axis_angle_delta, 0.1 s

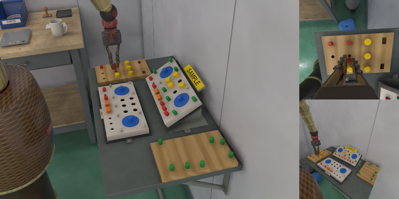R 410 558 66, -1 0 -100, 99 17 -1, 14. Base. Camera 547 -825 848, 2 80 -60, 100 -6 -4

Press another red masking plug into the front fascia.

position: -0.1 -3.3 2.1; rotation: -0.59 0.81 -0.01 0.1; gripper: 0.0
